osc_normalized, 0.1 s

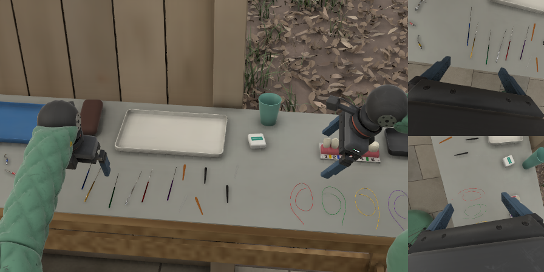R 545 -534 172, 55 3 -84, 50 -81 30, 110. L 981 -161 128, 20 -34 -92, -86 -51 0, 110. Camera 27 538 1069, 51 -62 -59, -77 -64 0

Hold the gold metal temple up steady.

[0.006, -0.002, -0.009, 0.013, 0.004, -0.015, -1.00, 0.000, 0.000, 0.000, 0.000, 0.000, 0.000, -1.00]
